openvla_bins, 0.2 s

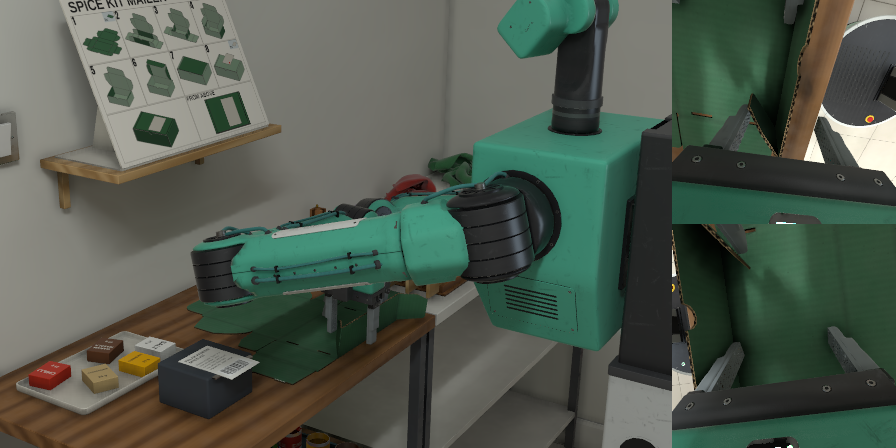R 30 185 2045, -23 97 -6, -85 -17 50, 100. L 29 200 1915, -2 95 33, 84 19 -51, 76. Base. Camera 1652, 1 -95 -31

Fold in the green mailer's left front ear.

128 128 128 128 128 128 232 128 128 128 128 128 128 176 128 128 128
